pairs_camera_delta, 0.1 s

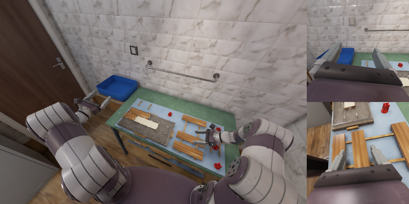R 298 244 714, -70 21 68, 43 -64 64, 74. L -326 -40 648, 34 -71 62, 92 37 -8, 94. Base. Camera 757, 0 -72 -70

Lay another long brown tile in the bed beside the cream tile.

R: position x=+0 y=+14 z=+21 rotation rx=-0.7 ry=-0.1 rz=-0.1 grip=+1 | L: position x=+0 y=+0 z=+1 | base forward=+0 left=+0 turn_left=+0.0
